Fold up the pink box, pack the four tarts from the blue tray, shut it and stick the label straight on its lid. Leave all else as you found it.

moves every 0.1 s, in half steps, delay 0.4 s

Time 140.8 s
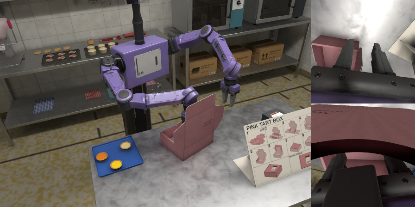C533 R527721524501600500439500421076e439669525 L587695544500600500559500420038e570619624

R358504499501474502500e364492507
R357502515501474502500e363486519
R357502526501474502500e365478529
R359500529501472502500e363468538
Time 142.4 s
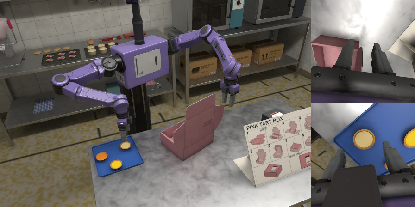C533 R439730527500600500493500400079e362649545 L587695544500600500559500420038e570619624

hold
R500504500
R496530497
R494556496
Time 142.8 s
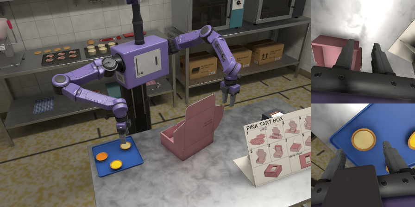C533 R439733527500600500493500400079e362649545 L587695544500600500559500420038e570619624

R493572499
R496570500
R498556501
R498540501
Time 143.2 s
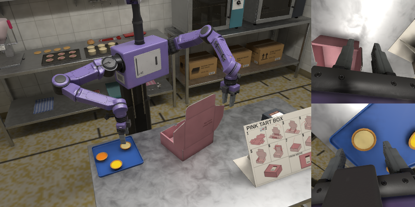C533 R439734527500600500493500400079e362650545 L587695544500600500559500420038e570619624

R500526500
R500514500
R500506500
R500502500
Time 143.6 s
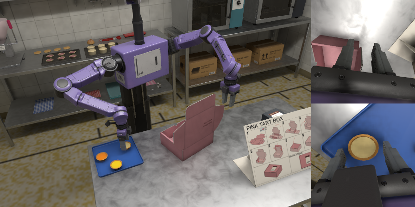C533 R438746527500600500493500400079e364654543 L587695544500600500559500420038e570619624

hold
R500500500500498500482
hold
hold
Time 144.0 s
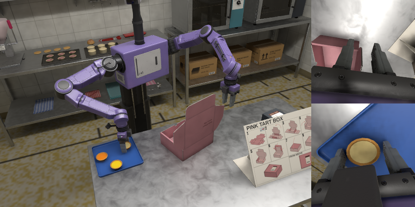C533 R438750527500600500493500400079e365655542 L587695544500600500559500420038e570619624

R500500500500500500497
hold
hold
hold
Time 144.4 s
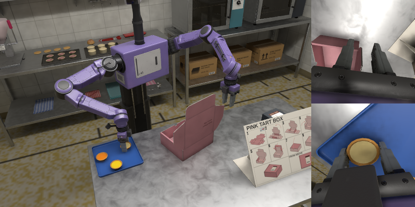C533 R438750527500600500494500400063e365655542 L587695544500600500559500420038e570619624

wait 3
R500490500
R500478500500502500500
R500452500500508500500
R500428500500518500500
R504404500500528500500
